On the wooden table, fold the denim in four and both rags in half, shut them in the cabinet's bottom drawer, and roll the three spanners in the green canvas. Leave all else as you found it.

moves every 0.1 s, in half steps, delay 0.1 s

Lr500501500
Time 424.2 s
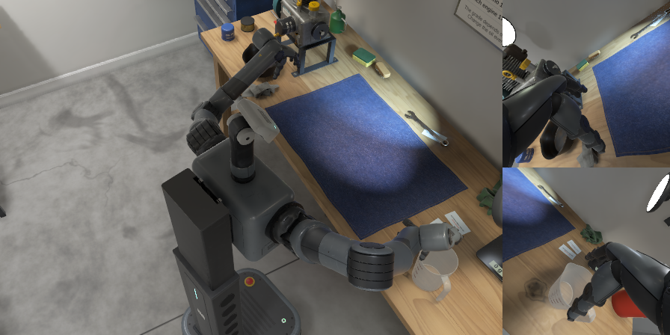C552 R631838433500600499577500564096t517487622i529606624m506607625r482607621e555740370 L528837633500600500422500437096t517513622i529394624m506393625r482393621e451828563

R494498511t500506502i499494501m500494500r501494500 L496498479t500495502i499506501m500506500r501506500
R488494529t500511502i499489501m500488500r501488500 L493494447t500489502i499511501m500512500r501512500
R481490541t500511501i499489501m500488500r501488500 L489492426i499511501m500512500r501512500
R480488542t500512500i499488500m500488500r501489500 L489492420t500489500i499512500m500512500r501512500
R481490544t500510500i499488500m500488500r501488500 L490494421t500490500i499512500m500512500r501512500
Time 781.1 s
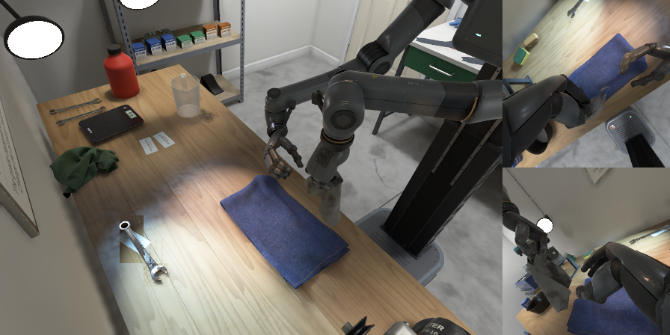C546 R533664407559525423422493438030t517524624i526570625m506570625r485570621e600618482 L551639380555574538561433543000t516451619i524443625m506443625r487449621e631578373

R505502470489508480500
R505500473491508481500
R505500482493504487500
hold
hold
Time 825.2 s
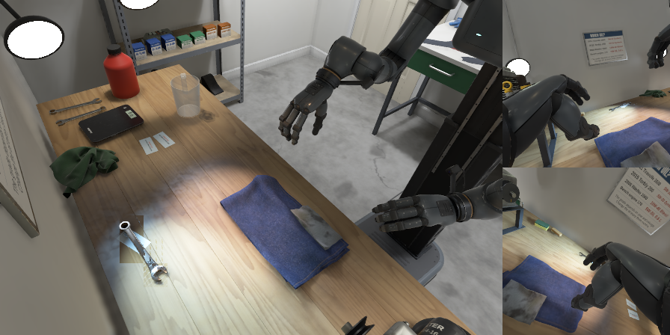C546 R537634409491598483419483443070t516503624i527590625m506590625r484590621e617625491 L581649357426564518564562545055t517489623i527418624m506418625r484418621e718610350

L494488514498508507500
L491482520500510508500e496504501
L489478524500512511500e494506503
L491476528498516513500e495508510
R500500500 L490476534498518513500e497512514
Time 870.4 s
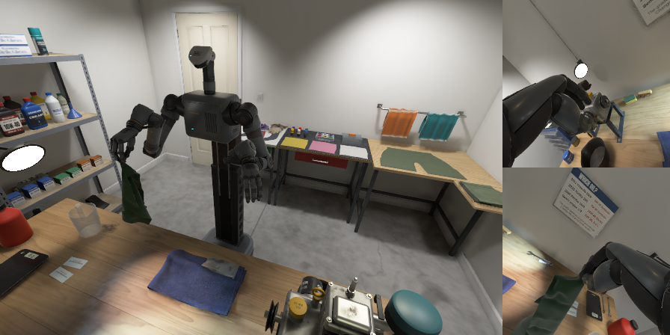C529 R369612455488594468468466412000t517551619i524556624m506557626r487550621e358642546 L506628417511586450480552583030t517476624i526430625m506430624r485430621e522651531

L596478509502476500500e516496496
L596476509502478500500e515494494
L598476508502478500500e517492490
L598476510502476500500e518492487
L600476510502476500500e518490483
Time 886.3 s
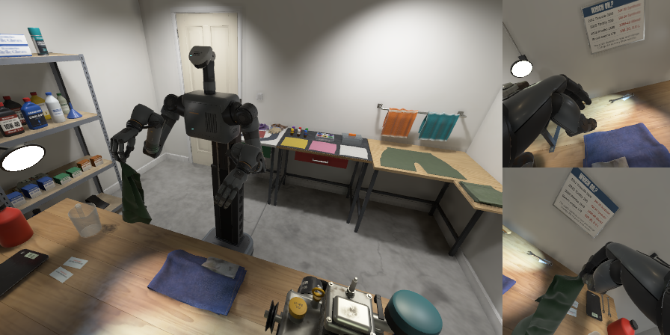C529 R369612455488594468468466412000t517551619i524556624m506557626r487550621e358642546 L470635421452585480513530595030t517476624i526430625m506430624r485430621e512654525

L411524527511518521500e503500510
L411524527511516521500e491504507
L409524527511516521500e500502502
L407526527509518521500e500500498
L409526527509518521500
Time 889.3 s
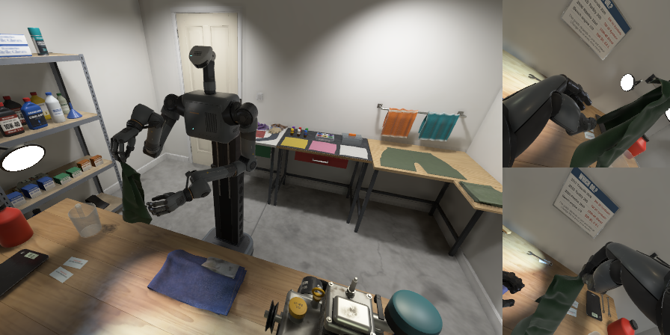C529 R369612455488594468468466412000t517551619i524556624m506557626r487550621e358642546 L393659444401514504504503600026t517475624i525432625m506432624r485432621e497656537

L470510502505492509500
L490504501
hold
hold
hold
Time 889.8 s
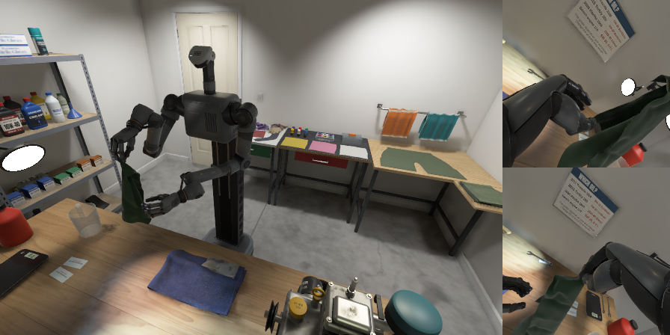C529 R369612456488594468468466412000t517551619i524556624m506557626r487550621e358642546 L387661444400508499499500600026t517475624i525432625m506432624r485432621e488655540

hold
hold
hold
hold
hold
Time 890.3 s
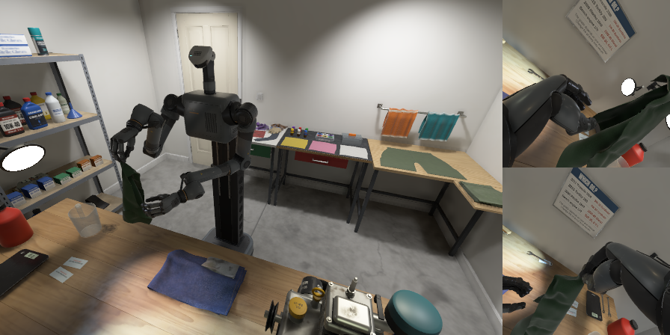C529 R369612456488594468468466412000t517551619i524556624m506557626r487550621e358642546 L387661444400509499499500600026t517475624i525432625m506432624r485432621e488655540

hold
hold
hold
hold
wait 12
Le514502488
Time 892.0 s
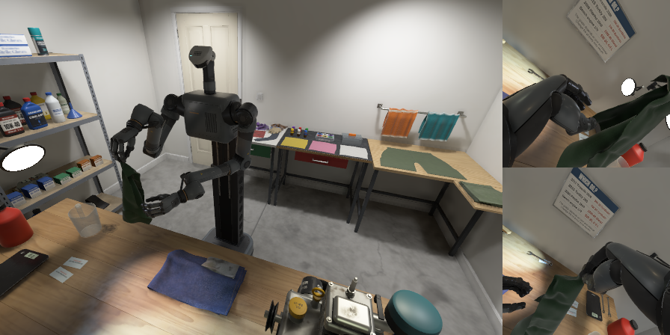C529 R369612455488594468468466412000t517551619i524556624m506557626r487550621e358642546 L387661444400509499499500600026t517475624i525432625m506432624r485432621e488655540

Le525504478
Le523504479
Le518502481
L500500500
Le514500484
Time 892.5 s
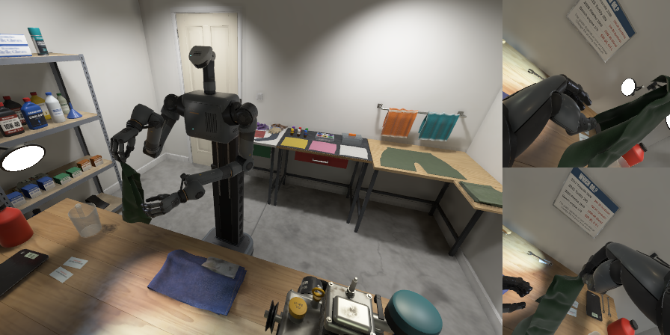C529 R369612455488594468468466412000t517551619i524556624m506557626r487550621e358642546 L387661444400509499499500600026t517475624i525432625m506432624r485432621e493656536

hold
Le508502487
L500498498
L490502499
L480502501
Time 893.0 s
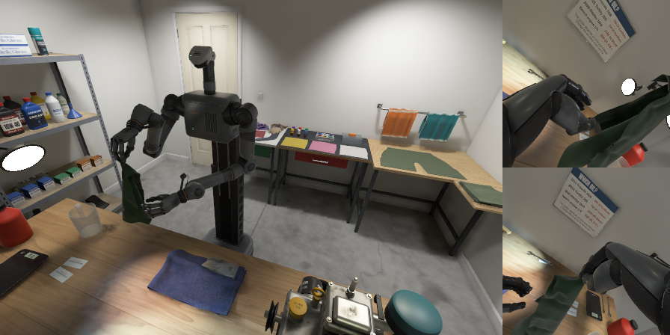C529 R369612456488594468468466412000t517551619i524556624m506557626r487550621e358642546 L387661444400509499499500600026t517475624i525432625m506432624r485432621e496656532

L476504501
L476504501
L478504499
L478504499
L478504499
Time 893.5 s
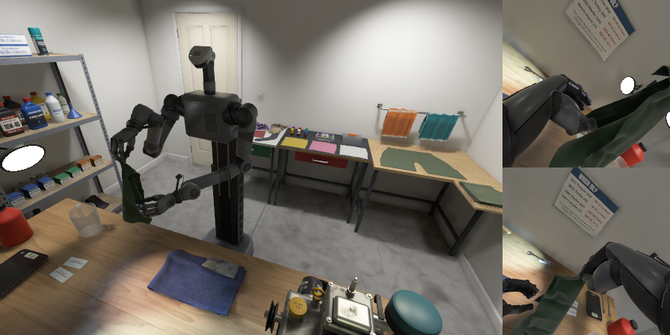C529 R369612456488594468468466412000t517551619i524556624m506557626r487550621e358642546 L381662444400509500500500600026t517475624i525432625m506432624r485432621e489656533

L476504501
L476504501
L478504501
L486502500
hold
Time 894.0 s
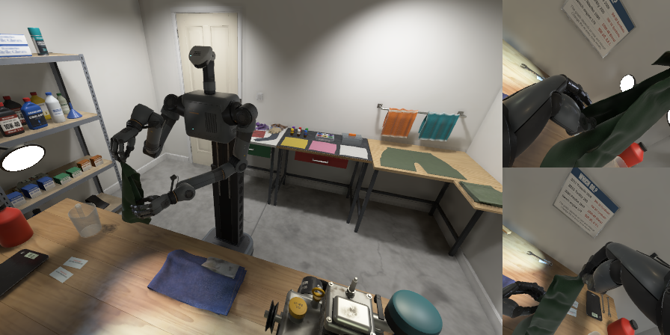C529 R369612456488594468468466412000t517551619i524556624m506557626r487550621e358642546 L375663444400509499499500600026t517475624i525432625m506432624r485432621e483655533

hold
hold
hold
hold
hold
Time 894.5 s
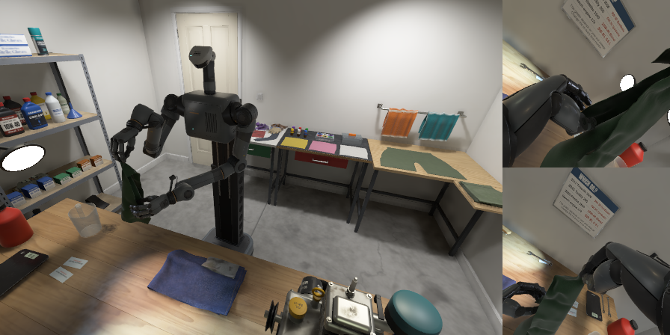C529 R369612455488594468468466412000t517551619i524556624m506557626r487550621e358642546 L374663444400509499499500600026t517475624i525432625m506432624r485432621e482655533

hold
Lt500499500i500501500
L502500500t500495500i500505500m500505500r500505500
L504500499
Lt500495500i499505500m500505500r500505500
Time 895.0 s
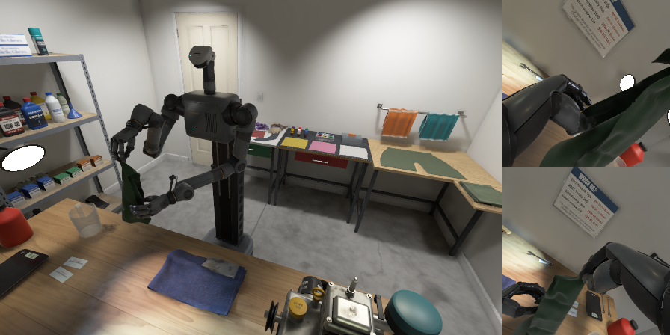C529 R369612455488594468468466412000t517551619i524556624m506557626r487550621e358642546 L375663444400509499499500600022t517472624i525434625m506434624r486434621e483655533

Lt500495500i499506500m500505500r500505500
Lt500495500m500505500r500505500
Lt500495500i499506500m500505500r500505500
Lt500495500i499506500m500505500r500505500
Lt500495500i499506500m500505500r500505500
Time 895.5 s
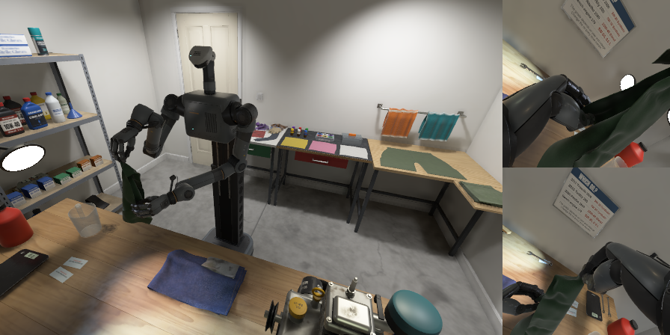C529 R369612455488594468468466412000t517551619i524556624m506557626r487550621e358642546 L375663444400509499499500600007t517465624i524442625m506442625r486441621e483655533

Lt500495500i499506500m500505500r500505500
Lt500495500i499506500m500505500r500505500
Lt500494500i499506499m500505500r500505500
Lt500492499m500505500r500506500
Lt501490497i499506498m500503499
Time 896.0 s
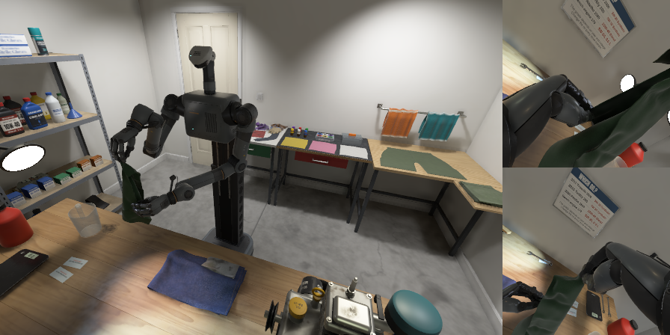C529 R369612455488594468468466412000t517551619i524556624m506557626r487550621e358642546 L375663444400509499499500600000t516461625i524447626m506448625r487449621e483655533

Lt503475490i499515494m500508496
Lt505463481i498523489m500512493
Lt507459478i498525488m500513493
hold
L500500500t507461479m500513493
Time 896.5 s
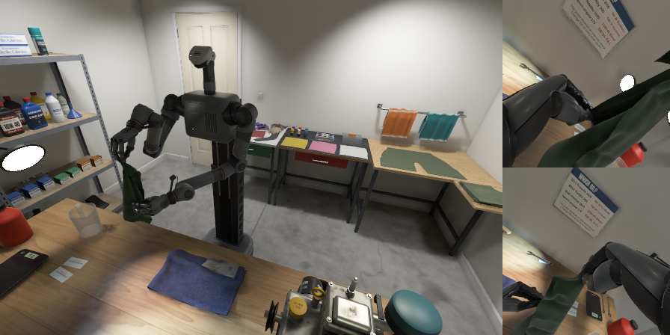C529 R369612456488594468468466412000t517551619i524556624m506557626r487550621e358642546 L375663444400509499499500600000t515459624i524450625m506448626r487452621e483655533

hold
hold
hold
hold
hold
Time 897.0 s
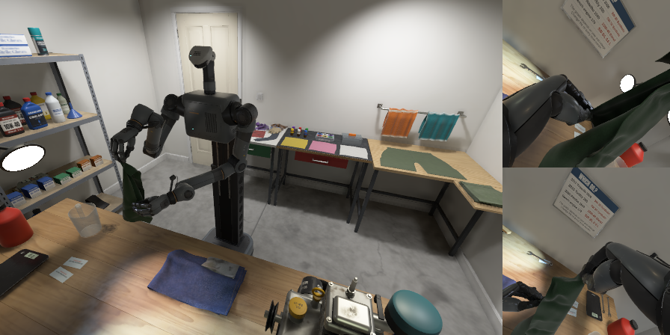C529 R369612455488594468468466412000t517551619i524556624m506557626r487550621e358642546 L375663444400509499499500600000t515459624i524450625m506448625r487452621e483655533

hold
hold
hold
hold
hold
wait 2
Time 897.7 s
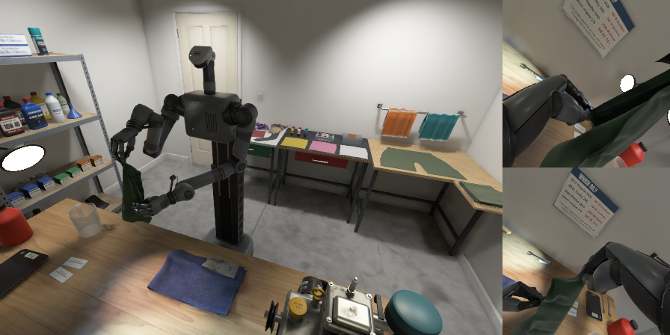C529 R369612455488594468468466412000t517551619i524556624m506557626r487550621e358642546 L375663444400509499499500600000t515459624i524450625m506448625r487452621e483655533

hold
hold
hold
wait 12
R494512499498496488500 L517482492499504490500
R486524498497494478500 L534466485499508480500e587504427
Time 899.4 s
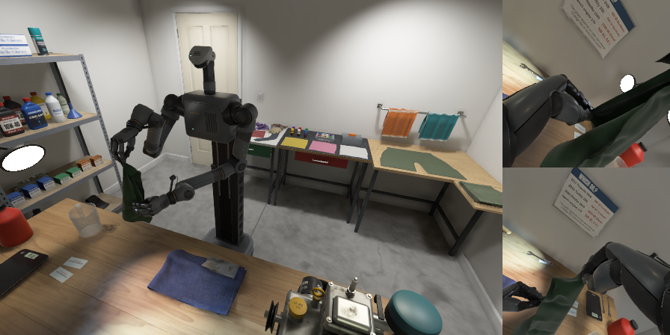C529 R369612455489594467468466412000t517551619i524556624m506557626r487550621e358642546 L375663444400510500500500600000t515459624i524450625m506448625r487452621e483655533

R485530496496492474500 L542460482499510476500e604494405
R487530494496492474500 L544460480499510478500
R485532496496492474500 L540460480499510478500
R482532499496494472500 L538460483499510476500
R482532499496494472500 L536460485499510476500
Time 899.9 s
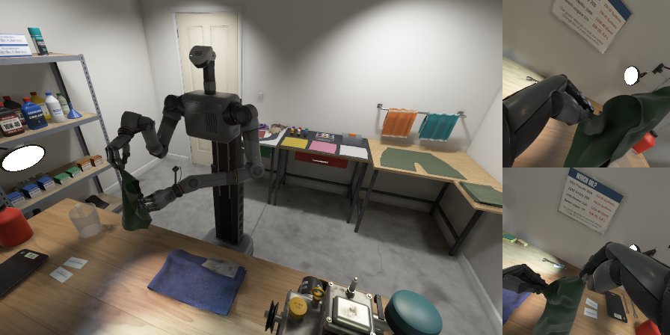C529 R366621454515592465467471410000t517551619i524556624m506557626r487550621e363647554 L386653439405531508509500600000t515459624i524450625m506448625r487452621e506652510

R483530496496492474500 L538460483501510476500
R485530496496492474500 L538460483501510478500
R485530496496492474500 L538460483499510478500
R483532496496494474500 L538460483499510476500
R487532496496494474500 L534460485499510476500e541412436
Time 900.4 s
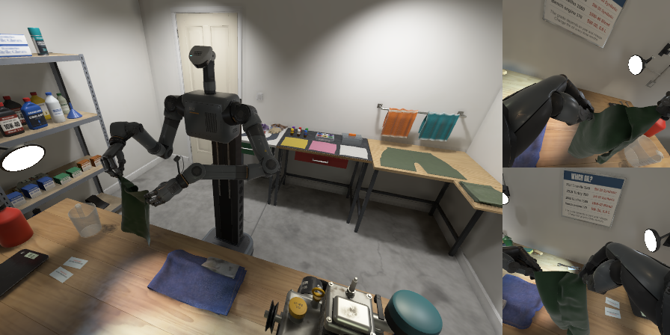C529 R362630453542583464467477409000t517551619i524556624m506557626r487550621e368651560 L398642434417552517518497598000t515459624i524450625m506448625r487452621e525631484

R501536490496494470500 L515454490492508475500
R514540484496494468500e512506512 L495446495488508471500
R522540481496496468500e499502520 L484446500486508470500
R522542483496496468500e493500521 L482446501486506470500
R522542483496496468500e496500517 L482446502486506470500
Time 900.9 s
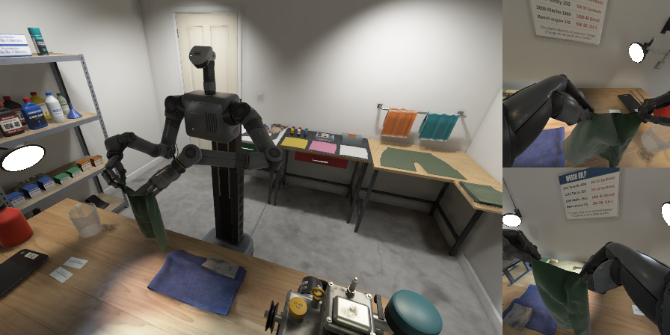C529 R365639449563568464466483408000t517551619i524556624m506557626r487550621e370652563 L399631433432572516524501597000t515459624i524450625m506448625r487452621e525616472

R524542483496496468500e507502507 L484444502486506470500
R526542480496496468500e518506499 L486444500486506470500
R527540480494496469500e510504499 L486446500486506472500
R527542480494494469500e498500500 L484446500486506472500
R522540483496496470500e492496499 L482450502486506472500
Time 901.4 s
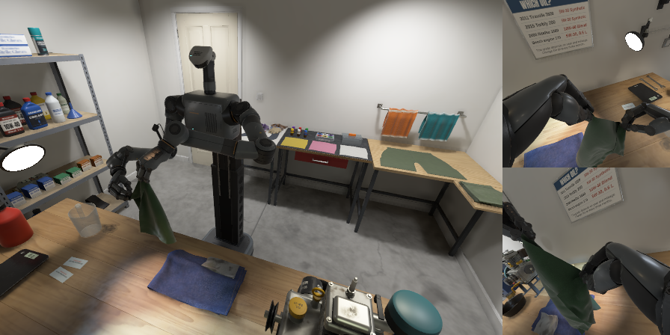C529 R373650444582544464466489407000t517551619i524556624m506557626r487550621e372653565 L396617433455589508531507595000t515459624i524450625m506448625r487452621e514602461

R511522490497498480500e494496499 L488470504491504481500
Re496500501 L496488503
R502500500
L504498499
hold
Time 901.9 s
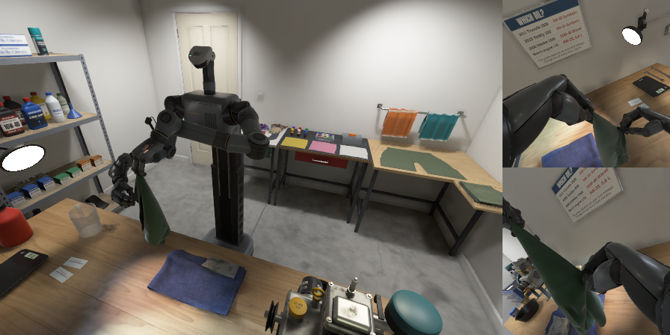C529 R375654442587534465466491406000t517551619i524556624m506557626r487550621e371653565 L394612433466594504534508594000t515459624i524450625m506448625r487452621e507595457

hold
hold
R498502502
hold
hold
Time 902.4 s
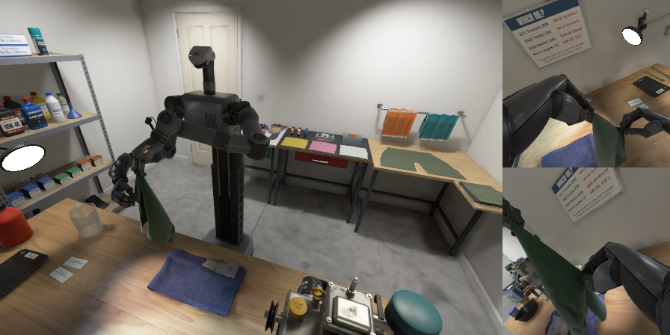C529 R375654442587534465466491406000t517551619i524556624m506557626r487550621e371653565 L394612433466594504534508594000t515459624i524450625m506448625r487452621e507595457

R500500500
hold
hold
hold
hold
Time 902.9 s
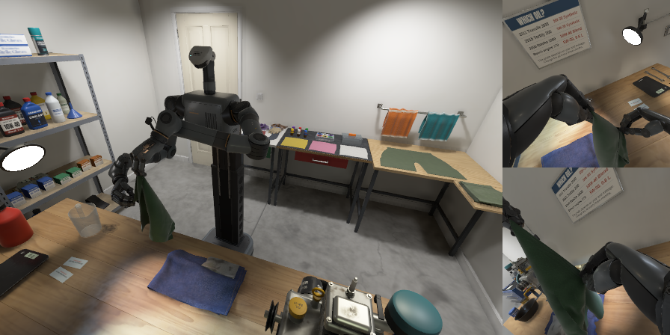C529 R375654442587534465466491406000t517551619i524556624m506557626r487550621e371653565 L394612433466594504534508594000t515459624i524450625m506448625r487452621e508595457

R479512511499500496500
R456526520499498492500t503510495i499489495m500495496r499506500
R445534526499498490500t501486502i501506499m500508498r499514501
R445534526499500490500t500470505i501513500m500515500r498524501
R447532526499500490500t499468505i501514500m500519501r498518500
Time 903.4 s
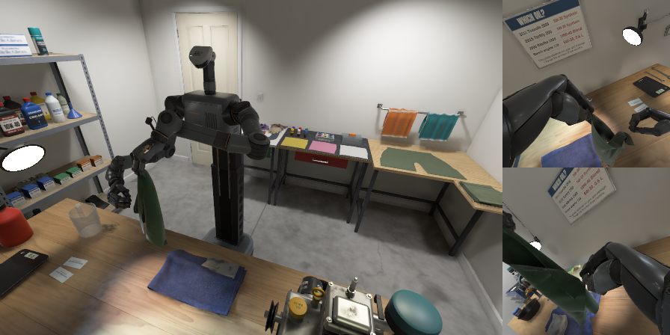C529 R365660447590528465466492406003t517542621i525560624m506562624r486563622e368652567 L394612433466594504534508594000t515458624i524450625m506448625r487452621e508595457

R447532526501498490500t500477503i501514501
R449530523501498490500r500505499
R452528521499500492500
R470518514i500502500
R489506506500500498500t500499500
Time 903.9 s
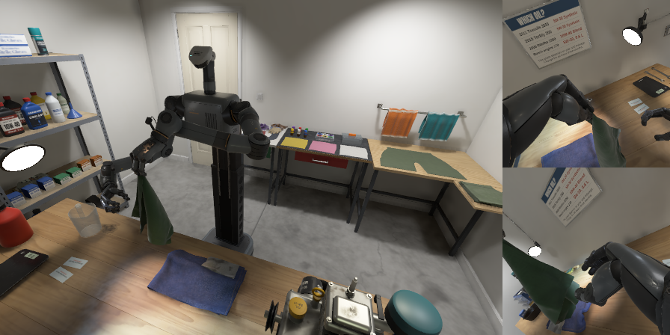C529 R352667453592521466466495406039t517519624i526574625m506575625r485575621e365651566 L394612433466594504534508594000t515458624i524450625m506448625r487452621e508595457

hold
hold
hold
hold
R502500500
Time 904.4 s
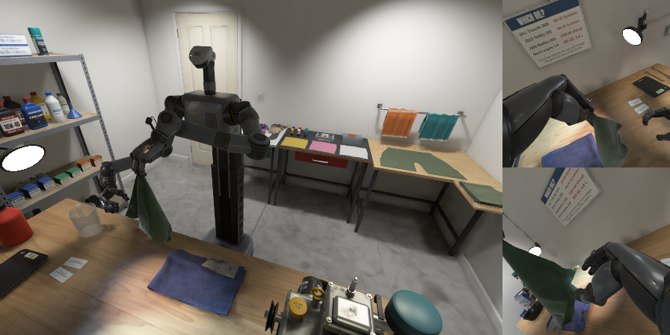C529 R352668453592521466466495406040t517519624i526575625m506575625r485576621e364651566 L394612433466594504534508594000t515458624i524450625m506448625r487452621e508595457

hold
hold
hold
hold
hold
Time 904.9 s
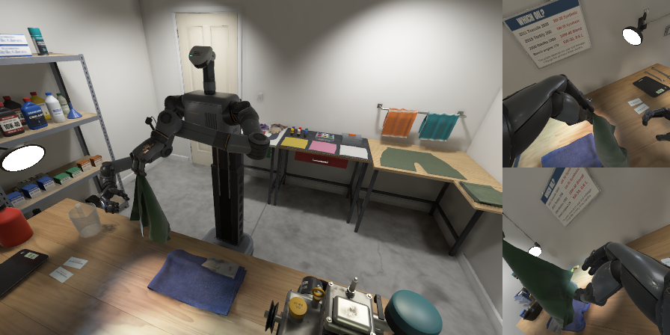C529 R352668453592521466466495406040t517519624i526575625m506575625r485576621e365651566 L394612433466594504534508594000t515458624i524450625m506448625r487452621e508595457

hold
hold
hold
hold
hold
